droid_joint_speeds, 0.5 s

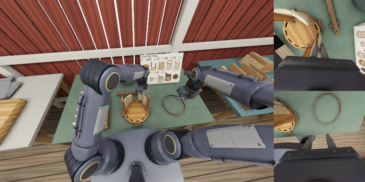R joints 0 -6 -15 122 -24 61 -4, 298 -337 259, 0 0 -100, 0 -100 0, 45. L joints -47 56 -14 82 -5 55 101, 447 -96 163, 0 0 -100, 87 -50 0, 9. Torso joints 528. Base. Camera 44 -11 771, 57 -7 -82, -13 -99 0

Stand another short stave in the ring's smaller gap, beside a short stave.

[0.00, 0.00, 0.00, 0.00, 0.00, 0.00, 0.00, 0.59, 0.01, 0.01, 0.00, 0.11, 0.00, -0.14, 0.00, 1.00, 0.000, 0.000, 0.000, 0.000]
